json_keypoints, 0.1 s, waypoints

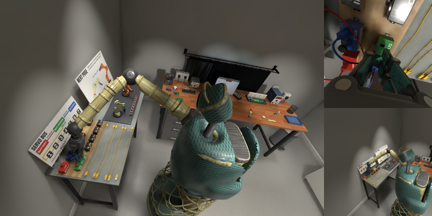R 828 -20 73, 2 26 -97, -100 8 1, 13. Base. Camera 402 508 1140, -10 -71 -70, -99 0 15
{"arm": {"points": [826.0, -51.5, 189.0, 844.2, -21.7, 73.0, 811.5, -19.1, 73.2]}, "base": [0.0, 0.0, 0.000]}

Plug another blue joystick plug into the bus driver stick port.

{"arm": {"points": [822.1, -51.4, 182.2, 834.7, -21.4, 66.2, 814.7, -19.5, 66.3]}}
